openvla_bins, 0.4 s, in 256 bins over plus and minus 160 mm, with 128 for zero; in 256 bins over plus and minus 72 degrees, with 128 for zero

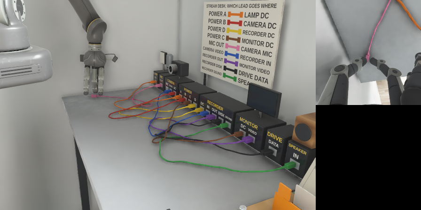R -294 -83 1288, -7 94 32, 15 33 -93, 7, tips 0 -16 176, 30 125 157, 0 14 178, -30 125 157. Base. Camera 1267, 0 -94 -34

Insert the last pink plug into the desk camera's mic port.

127 131 127 129 126 124 33 128 128 128 128 128 128 128 128 128 128 128 128 128 128 128
